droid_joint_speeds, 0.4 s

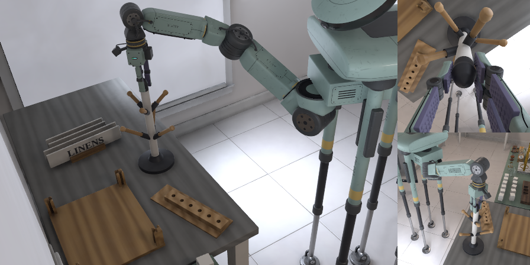R joints 48 124 -89 53 -62 111 24, 783 -170 354, 0 0 -100, -24 -97 0, 29. Torso joints 607. Base. Camera 682 1168 1101, -5 -81 -59, -99 11 -7

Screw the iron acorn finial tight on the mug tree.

[0.00, 0.00, 0.00, 0.00, 0.00, 0.00, 2.08, 1.00, -0.003, 0.000, 0.000, 0.000]
